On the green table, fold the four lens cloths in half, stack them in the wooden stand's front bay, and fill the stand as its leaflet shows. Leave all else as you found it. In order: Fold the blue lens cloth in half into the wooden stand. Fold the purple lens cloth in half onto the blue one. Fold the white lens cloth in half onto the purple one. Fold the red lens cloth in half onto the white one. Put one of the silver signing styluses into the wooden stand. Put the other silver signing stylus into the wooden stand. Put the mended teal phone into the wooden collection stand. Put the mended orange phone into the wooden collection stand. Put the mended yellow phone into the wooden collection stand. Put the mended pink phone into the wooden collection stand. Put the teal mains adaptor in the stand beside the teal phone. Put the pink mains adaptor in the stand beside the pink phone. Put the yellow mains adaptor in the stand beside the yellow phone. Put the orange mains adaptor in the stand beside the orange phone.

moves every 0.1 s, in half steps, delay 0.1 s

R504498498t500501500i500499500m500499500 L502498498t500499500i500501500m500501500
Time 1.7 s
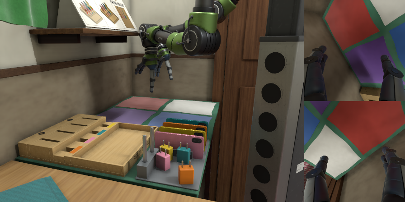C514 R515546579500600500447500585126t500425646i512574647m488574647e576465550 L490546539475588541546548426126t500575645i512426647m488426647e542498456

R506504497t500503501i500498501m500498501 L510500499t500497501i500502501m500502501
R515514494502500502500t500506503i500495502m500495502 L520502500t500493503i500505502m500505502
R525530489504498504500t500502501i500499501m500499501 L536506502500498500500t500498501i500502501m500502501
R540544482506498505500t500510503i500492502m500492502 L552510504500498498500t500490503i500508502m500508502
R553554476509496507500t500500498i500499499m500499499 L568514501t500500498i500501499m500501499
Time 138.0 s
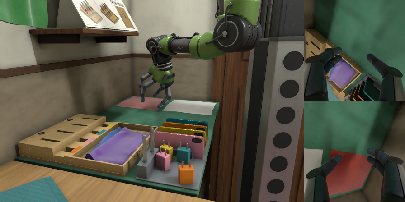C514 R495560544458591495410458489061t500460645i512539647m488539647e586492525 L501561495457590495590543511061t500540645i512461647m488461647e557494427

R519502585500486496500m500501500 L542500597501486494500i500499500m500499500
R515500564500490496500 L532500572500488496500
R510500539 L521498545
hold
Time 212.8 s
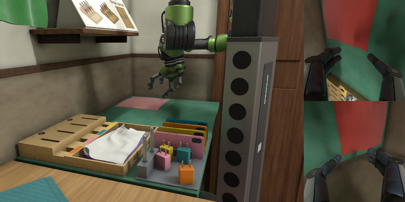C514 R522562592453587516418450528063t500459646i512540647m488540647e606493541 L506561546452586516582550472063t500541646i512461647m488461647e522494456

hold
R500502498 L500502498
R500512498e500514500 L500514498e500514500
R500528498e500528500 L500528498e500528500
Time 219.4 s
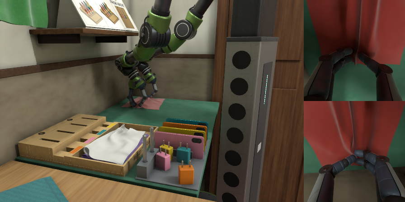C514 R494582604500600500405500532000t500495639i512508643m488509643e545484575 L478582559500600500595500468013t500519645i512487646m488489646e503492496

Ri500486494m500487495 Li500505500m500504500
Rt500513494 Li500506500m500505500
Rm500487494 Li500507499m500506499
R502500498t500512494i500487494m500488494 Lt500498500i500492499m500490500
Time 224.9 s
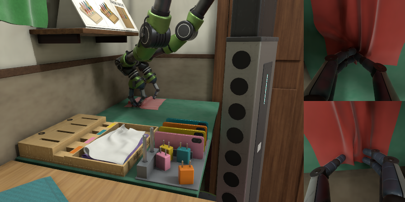C514 R495582604500600500405500532043t500469645i512530646m488528646e547486574 L478582559500600500595500468000t500506645i512496647m488495646e503493496

R508500497t500496501i500509501m500512501
R508502497i500508501m500511501
R508502497t500495500i500509500m500512501
R508502497t500494500i500509500m500511501
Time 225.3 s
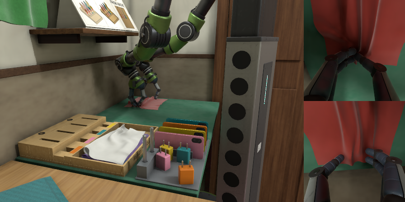C514 R497582603500600500405500532053t500466646i512536646m488536646e548487573 L478582559500600500595500468000t500506645i512496647m488495646e503493496

R508502497t500492500i500511500m500513500
R508500497t500493500
R508500497t500494500
Rt500497500i500505500
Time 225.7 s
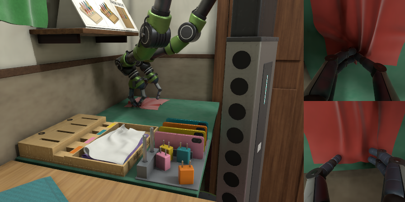C514 R498582603500600500405500532068t500458645i512544646m488544646e550488572 L478582559500600500595500468000t500506645i512496647m488495646e503493496

Rt500506499i500496500m500495500
Rt500516498i500488500m500486500
Rt500525495i500480498m500478498
Rt500524494i500479497m500477497
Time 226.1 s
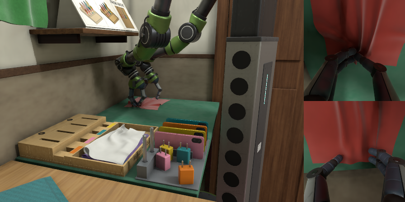C514 R498582603500600500405500532048t500471644i512535646m488536646e550488572 L478582559500600500595500468000t500506645i512496647m488495646e503493496

Rt500514497i500486498m500483498
Rt500508499i500490499m500489499
Rt500503501i500494500m500494500
Rt500500502i500497501m500497501
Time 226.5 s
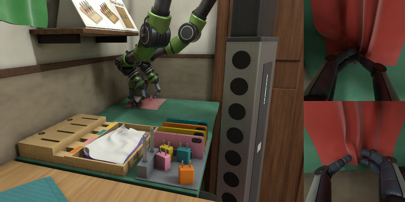C514 R498582603500600500405500532016t500486641i512520644m488518644e550488572 L478582559500600500595500468000t500506645i512496647m488495646e503493496

Rt500498502i500500501m500500501
Rt500497503
Rt500497502i500501501m500501501
Rt500497502i500502501m500502501
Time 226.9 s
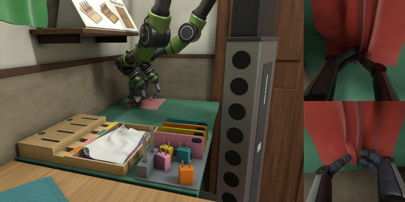C514 R498582603500600500405500532019t500483644i512520645m488518645e550488572 L478582559500600500595500468000t500506645i512496647m488495646e503493496

hold
Rm500502501
Ri500501501
Rt500499501
hold
hold
Rm500501501
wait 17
R502494498t500499500
R504486498t500497500i500502500m500503500
R504486498t500489500i500508500m500510500
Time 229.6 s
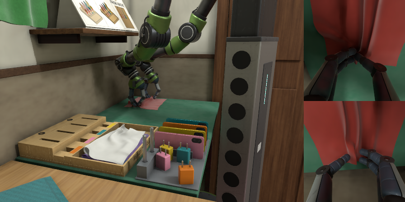C514 R498581603500600500405500532022t500481645i512521646m488519646e551488572 L478582559500600500595500468000t500506645i512496647m488495646e503493496

Rt500488500i500509500m500511500
hold
hold
Ri500502500
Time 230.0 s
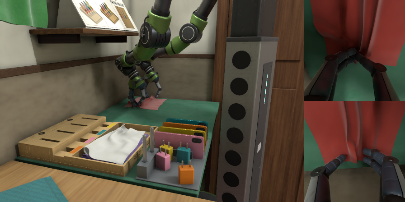C514 R498580603500600500405500532044t500469645i512530646m488530646e552489571 L478582559500600500595500468000t500506645i512496647m488495646e503493496

Rt500501500i500499500
R504498496t500505499i500496499m500496499
R506496497t500503500i500497500m500497500
Rt500504500i500496500m500496500
Rt500505499i500497500m500497500
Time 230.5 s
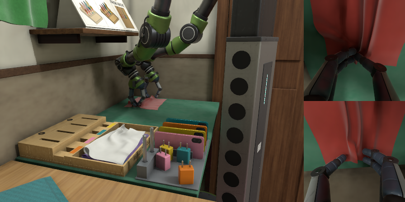C514 R499580602500600500405500532037t500472645i512527646m488527646e552489571 L478582559500600500595500468000t500506645i512496647m488495646e503493496

R504498498t500514496i500490498m500490498
Rt500502500i500498500m500499500
Rt500507499i500493499m500493499
Rt500496502i500501501m500501501
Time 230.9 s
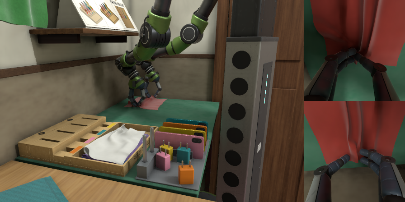C514 R499580603500600500405500532023t500480644i512520645m488521645e553490571 L478582559500600500595500468000t500506645i512496647m488495646e503493496

R502500496t500500501i500500501m500499501
R504504496t500496502i500502501m500502501
R504506496m500501501
R502508498
R502506498
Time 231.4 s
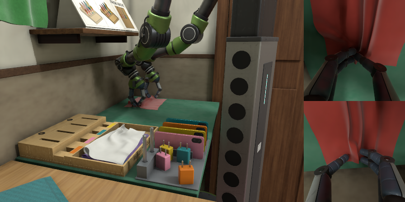C514 R500581602500600500405500532027t500477646i512522646m488522646e553490571 L478582559500600500595500468000t500506645i512496647m488495646e503493496

hold
hold
hold
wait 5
R502498498 L500498498t500477486i500519489m500517491
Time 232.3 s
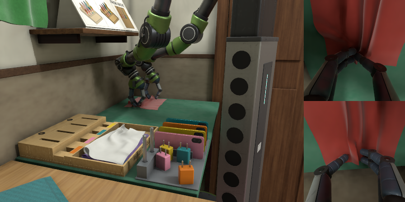C514 R500582602500600500405500532027t500477646i512522646m488522647e552489571 L478582559500600500595500468000t500506645i512496647m488495646e503493496

R502496498t500499500i500501500m500501500 L500496498t500488494i500509495m500509496
R502492498 L500494498t500504499i500494499m500494500
R502490500t500497500i500503500m500502500 L502490498t500505501i500494500m500495501
R502490500t500498500 L502488498t500514501i500485500m500486501
R500490500t500496500i500504500m500503500 L502484498t500508502i500492501m500493501
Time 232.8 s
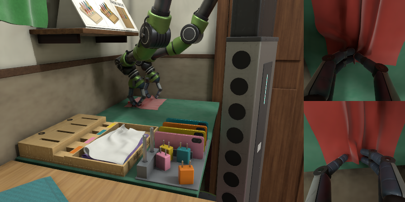C514 R500581602500600500405500532031t500475646i512524646m488524647e553490571 L478580559500600500595500468005t500511645i512490646m488489646e503493496

R500490500 L502484498t500511500i500489500m500489500
R498490500t500497500i500503500m500504500 L502484498t500503500i500497500m500497500
R498492500t500497500i500503500 L504488496t500508500i500492500m500492500
R496494500t500497500i500504500m500504500 L506490497t500503500i500496500m500496500
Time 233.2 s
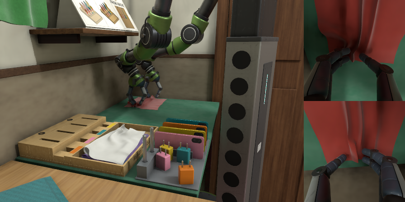C514 R499579602500600500405500532038t500472646i512527646m488527647e553490571 L479578559500600500595500468023t500521645i512481646m488481647e504493495

R496496500t500496500i500504500m500504500 L507494495t500508500i500492500m500492500
R496498500 L507496495t500503500i500496500m500497500
R496498500t500496500i500504500m500504500 L506498497t500507500i500493500m500493500
L508498497t500503500i500496500m500496500
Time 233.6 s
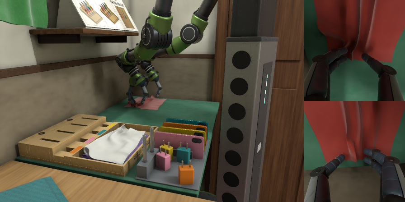C514 R499579603500600500405500532046t500468646i512531647m488531647e552489571 L479578559500600500595500468035t500527646i512474647m488475647e505494494

R496498500t500495500i500505500m500505500 Lt500507500i500493500m500492500
R496498502 L508500497t500503500i500497500m500496500
Rt500495500i500505500m500505500 L506502497t500507500i500493500m500493500
R498500502 L506504497t500504500i500497500m500497500
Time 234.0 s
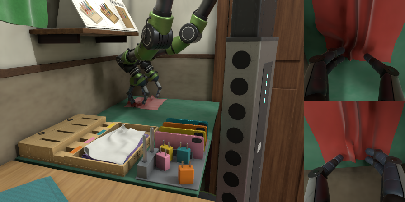C514 R498579603500600500405500532055t500463646i512536646m488536647e551489571 L480578559500600500595500468047t500533646i512469647m488468647e505494493

R498502500t500495500i500505500m500505500 L506506497t500508500i500492500m500493500
R498504500i500504500 L506508497t500503500i500496500m500497500
R500504498 L504508498t500506500i500493500m500494500
R500504498m500503500 L502510498
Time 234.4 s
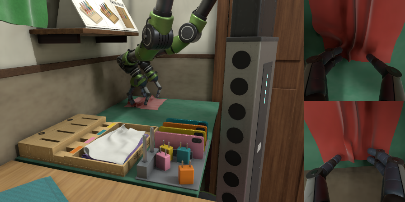C514 R497580603500600500405500532064t500459646i512540646m488539647e550488572 L481579558500600500595500468059t500539646i512462647m488463647e505494493

R502506498 L502510498m500496500
R502508500500500498500 L502510498i500498500
R502510500m500504500 L500510500
R502510500i500502500 L500508500
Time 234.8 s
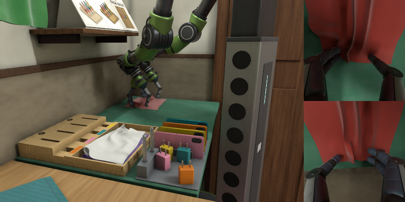C514 R497580603500600500405500532064t500458646i512540646m488539646e550488572 L481581558500600500595500468066t500542646i512459647m488459647e505494494

Ri500501500m500505500
R500502500m500501500
Rm500499500 Li500501500
L502500498
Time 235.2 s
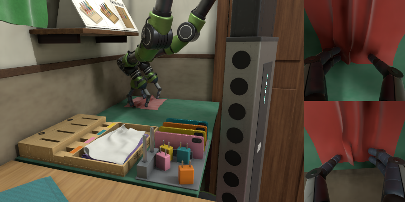C514 R497582603501600500405501532066t500458646i512541646m488542646e549487573 L481581558500600500595500468066t500542646i512459647m488459646e505494494

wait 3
R502500498
R502502498
Lm500499500
R502504498m500499500 L502502498
hold
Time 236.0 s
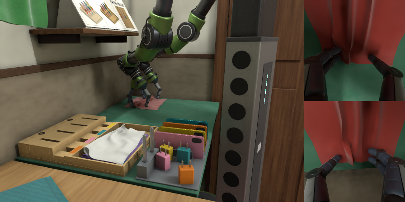C514 R497582603500600500405500532066t500458646i512541646m488541646e548487573 L481581558500600500595500468066t500542646i512459647m488459646e505494494

R502502498500500500500t500497499i500503500m500502500 Lt500503500i500498500m500496500
Rt500497500i500504501 Li500497500m500495500
Rt500497500m500503501 L500500500
R502500498t500499500i500505500 L500500500i500497501m500495501
Rt500497500i500508500m500506501 Lt500504500i500494501m500492501
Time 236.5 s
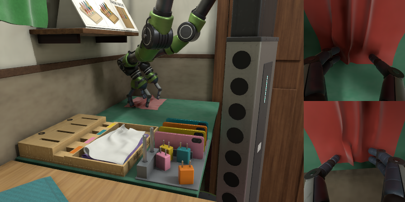C514 R497582603500600500405500532070t500455646i512542647m488543647e549487573 L481581558500600500595500468071t500544646i512457647m488457646e505494494

Ri500508500m500506500 Li500493500m500492500
Ri500507500m500507500 Lm500492500
Ri500501500m500507500 Lm500492500
Rt500497500i500502500m500510500 Lt500503500i500493500m500490500
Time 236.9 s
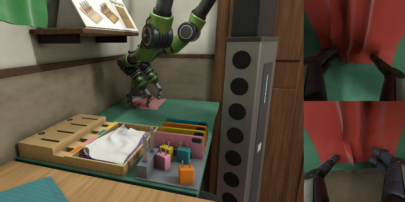C514 R498582603500600500405500532076t500453645i512549647m488544647e549487573 L481581558500600500595500468079t500548646i512452647m488453647e505494494

Rm500511500 Lt500503500m500490500
Rm500512500 Li500494500
Li500497499m500493499
Rt500497500i500504500m500512499 Lt500504500i500495499m500491499
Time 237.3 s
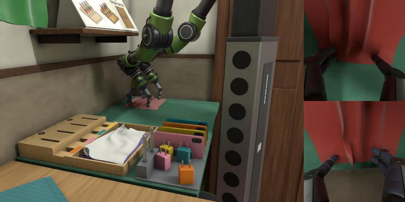C514 R498582603500600500405500532081t500450646i512549647m488549647e549487573 L481581558499600500595501468087t500551646i512446647m488447647e505494494

Rm500512499
Ri500505500m500511499
Li500502500m500496499
R500498498t500497500i500509500 Lt500503500i500500501m500495499
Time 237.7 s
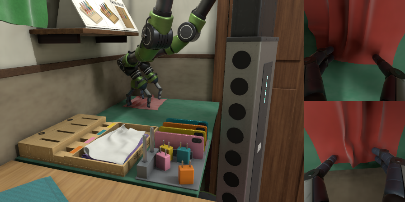C514 R497582603500600500405500532089t500448646i512549647m488560646e549487573 L481582558500600500595500468094t500554646i512443646m488442646e505494494

Ri500510499m500496500
R500500498t500495500i500513499m500497501 L500500498t500506500i500497501m500494500
Ri500510499m500496501 Li500497500m500495500
Ri500507499 Lm500500501
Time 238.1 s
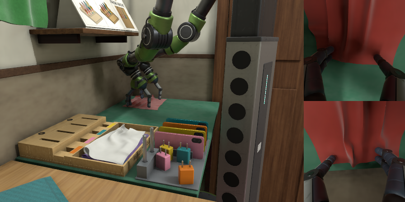C514 R497582603500600500405500532098t500444646i512560646m488558646e549487573 L481582558500600500595500468103t500559646i512443647m488436646e505494494

R502500498i500499500 L502502498i500497500m500505501
Rt500497500m500502500 Lt500503500i500493499m500503501
R502502498 Li500493499
Rt500495500i500501501m500505500 Lt500506500i500489499m500497501
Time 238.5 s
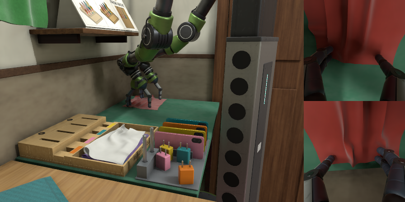C514 R497582603500600500405500532101t500441646i512560646m488558646e549487573 L481582558499600500595501468107t500562646i512440647m488437646e505494494

L500500498i500490499
Rm500506500 Li500492499
Rm500506500 Li500498500m500498500
Rt500497500i500502500m500509500 Lt500503500m500494499
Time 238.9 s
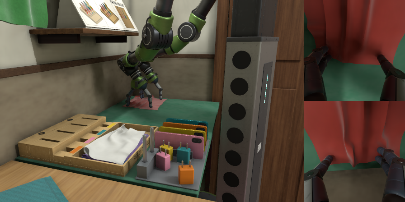C514 R497582603500600500405500532105t500438646i512562647m488559647e549487572 L481582558499600500595501468116t500566646i512430646m488436647e505494494

Rm500510500 Li500502501m500494499
R500500500m500511499 L500502500m500493499
Rm500511498 Lm500495499
Rm500508498 Li500501500
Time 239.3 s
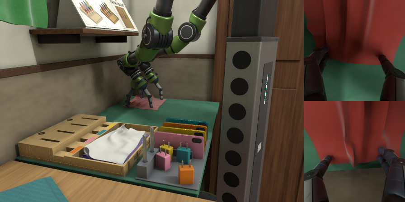C514 R498582603500600500405500532113t500435646i512564647m488566647e549488572 L481582558499600500595500468122t500569646i512431647m488430647e505494494

Rt500501500 Lm500498499
Rt500505501i500497501m500497501 Lt500497501i500502501m500502501
Rt500510502i500493501m500492502 Lt500493502i500505502m500506502
Rt500512502i500491502m500489503 Lt500491502i500507502m500508502
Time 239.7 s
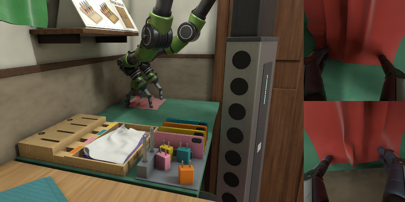C514 R497582603500600500405500532109t500438646i512562647m488568647e549487573 L481582558499600500595501468120t500568646i512432647m488430647e505494494

Rt500508501i500493501m500491502 Lm500508502
Rt500504500i500496500m500494501 Lt500494501
Rt500500499i500498500m500497500 Lt500497501m500504501
Rt500498499 Lt500499500i500502500m500502500
Ri500500499m500498499 Lt500501500i500501500m500501500
R502502498t500500499i500498500m500497500 Lt500499500i500502500m500501500
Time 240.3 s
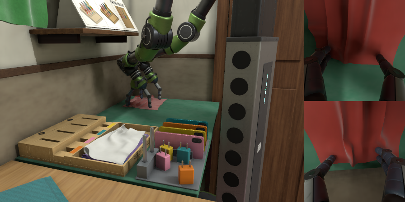C514 R497582603500600500405500532099t500444646i512558647m488563647e549487573 L481582558500600500595500468112t500563647i512436647m488434647e505494494

R500498500t500508501i500492501m500491501 L502498496t500491501i500508501m500507501
R496494502t500518500i500485501m500484502 L502496496t500482502i500514502m500514503
R496490500500500500500t500528498i500476500m500475501 L502492496t500471501i500523502m500523503
R498484500502500502500t500526496i500477498m500476499 L502488498t500473499i500522501m500523502
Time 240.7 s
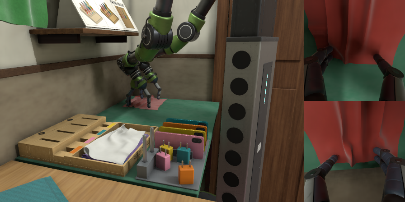C514 R496581604500600500405500532071t500459646i512545648m488550648e548487573 L481581558500600500595500468086t500548649i512447649m488444649e505494494

R500480498501500506500t500488499i500507499m500502498 L502486498t500479497i500519499m500520499
R500476500503500510500t500487500i500506499m500502498 L502486498t500490496i500511498m500512497
R498474500503500512500t500480501i500514500m500511499 L502488498t500503499i500501499m500501498
R498476500505500513500t500497500i500500499m500499500 L502490498t500505499i500501498m500502498
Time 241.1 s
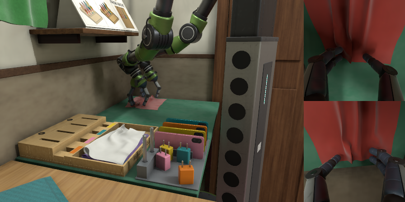C514 R496578604496600501405496532073t500455645i512545647m488545647e553490571 L481579558500600500595500468048t500529645i512465648m488463648e506494493

R494480501505500513500t500498500i500502500m500502500 Lt500515500i500492499m500493499
R492484501505500511500t500503500i500497500m500497500 Lt500506500i500499499m500501499
R490488503503500510500t500505500i500496500m500496500 Lt500512500i500491500m500492500
R488490503503500508500t500503500i500497500m500497500 Lt500504500i500497500m500497500
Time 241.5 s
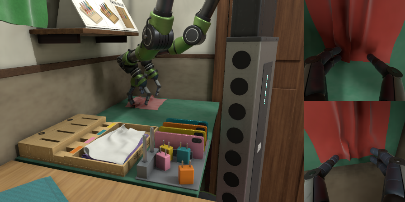C514 R495575604490599504406489532072t500455646i512544647m488544647e557492569 L481578558500600500595500468063t500541646i512460647m488460647e506494493

R488494503t500505500i500496500m500496500 Lt500508500i500492500m500492500
R488496503501500506500t500513498i500490499m500490499 Lt500502500i500498500m500497500
R488498503t500502500i500499500m500499500
R486498502t500510499i500492499m500492499 Lt500497500i500503500m500503500
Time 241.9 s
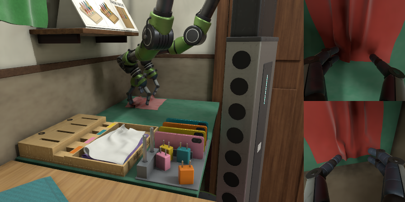C514 R492575605486599505406485532056t500464645i512537646m488537646e557492569 L481578558500600500595500468074t500546646i512455647m488455647e506494493

R485500504t500499501i500498500m500498500 Lt500493500i500505500m500505500
R485500504t500507500i500494500m500494500 Lt500497500i500503500m500503500
R487502505t500500501i500498501m500497501 Li500501500m500500499
R490504503t500506499i500496500m500496500 Lt500492499i500507499m500506499
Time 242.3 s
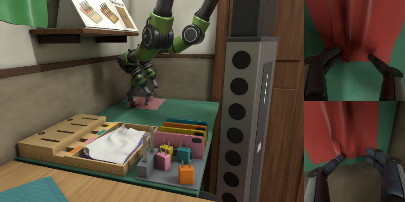C514 R490575606486599504406485532049t500467645i512534646m488534646e554490570 L481579558500600500595500468067t500542646i512458647m488458647e506494493

R490504503t500514496i500489498m500489498 Lt500497500i500503500m500503500
R492508501t500505500i500495500m500495500 Lt500495500i500505500m500505500
R494512499i500496500m500496500 Lt500497500i500504500m500505500
R498514500t500501501i500498500m500498500 L500500498t500496500i500503500m500503500
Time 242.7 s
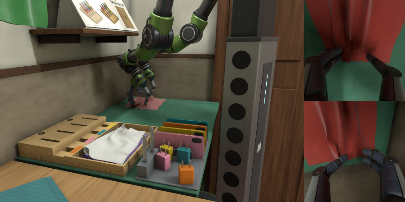C514 R488577606486599505406485532036t500474645i512527646m488527646e552489571 L481579558500600500595500468057t500537645i512463647m488463647e506494493

R500516500t500500501i500498501m500498501 L500502498t500487498i500509499m500509499
R502518498t500505499i500497500m500496500 Lt500495500i500505500m500505500
R504516498t500511497i500492498m500492498 L502504500t500496500i500505500m500505500
R504514496t500499500i500499500m500499500 L502504500t500499501i500504501m500504501
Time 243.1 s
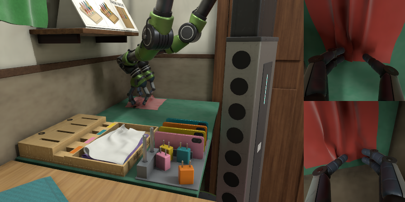C514 R488579606486599505406485532028t500478644i512524646m488523646e550488572 L481579558500600500595500468043t500529645i512469646m488469646e505494493

R508510497500500498500m500502500 L502504498i500504500m500504500
R513506495500500496500m500504501 L502504498t500497500i500502500m500502500
R515502494498500496500t500496501 L500504498t500489497i500508498m500508498
R519500492499500494500 L500506498t500497499i500503499m500502499
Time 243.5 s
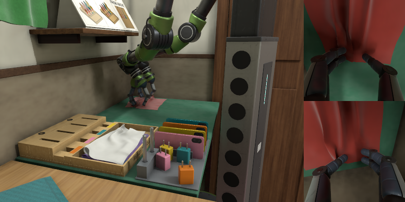C514 R489581606487599504406487532032t500475645i512524646m488524646e550488572 L481580558500600500595500468035t500525645i512473646m488473646e505494493

R521500492 Lt500502500i500501500m500501500
R523500492499500494500 Lm500498501
R523500492497500492500 L502502500t500504501i500498501
R521500492497500490500
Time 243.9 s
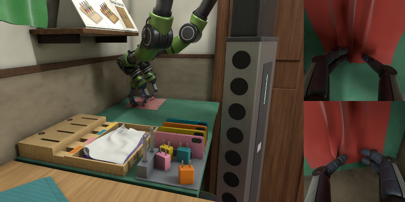C514 R493581605491600503406490532033t500474645i512524646m488525646e551489571 L481581558500600500595500468035t500527645i512475646m488474646e505494494

R519500492495500489500 L502502500
R517500492497500490500
R517500494497500490500 L500502498
R515500494497500492500
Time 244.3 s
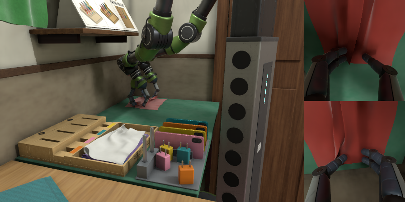C514 R495582604497600501405496532033t500474645i512524646m488525646e550488572 L481581558500600500595500468036t500527645i512474647m488474646e505494494

R511500495497500494500 L502502498
R506500497499500494500 L502502498
hold
hold
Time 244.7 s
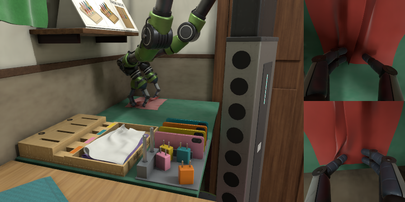C514 R497582603500600500405500532033t500474645i512524646m488525646e548487573 L481582558500600500595500468036t500527645i512474647m488474646e505494494

hold
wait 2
R502492498e496488504 L502492498e496490504
R502478498e496474504 L502478498e496476504
R502464498e496460504 L500464498e495462506
